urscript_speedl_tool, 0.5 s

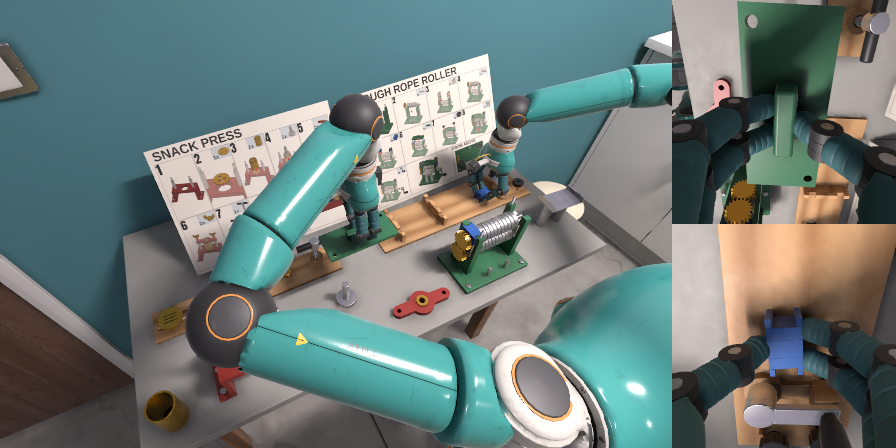R 360 692 699, -1 100 0, -50 -1 87, 18, tips 0 -17 145, 12 18 146, -12 18 146. L 17 521 438, 1 100 3, -41 -2 91, 8, tips 0 13 145, 12 -12 146, -12 -12 146. Base. Camera 726, -4 75 66, 100 5 0

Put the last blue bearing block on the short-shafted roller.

speedl(in_tool([0.006, -0.007, -0.165, 0.01, -0.01, -0.07]), a=5) # right
rq_move(249) # right
set_thumb([0.000, 0.000, 0.000]) # right
set_index([0.000, 0.000, 0.000]) # right
set_middle([0.000, 0.000, 0.000]) # right
speedl(in_tool([0.000, 0.000, 0.000, 0.00, 0.00, 0.00]), a=5) # left
rq_move(255) # left
set_thumb([0.000, 0.000, 0.000]) # left
set_index([0.000, 0.000, 0.000]) # left
set_middle([0.000, 0.000, 0.000]) # left
set_base([0.000, 0.000, 0.000])
